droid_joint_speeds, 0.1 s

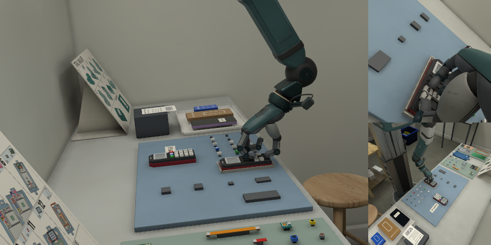R joints -9 95 113 -65 6, 371 68 831, 0 6 -100, 100 8 1, 11, tips 17 28 107, 17 66 108, 7 43 72. Torso joints 951. Camera 462 1191 1249, 8 -96 -26, -99 -5 -9

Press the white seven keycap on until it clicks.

[0.00, -0.03, 0.03, 0.00, 0.00, 0.88, 0.000, 0.000, 0.000, 0.000, 0.000, 0.000, 0.000, 0.000, 0.000, 0.000]
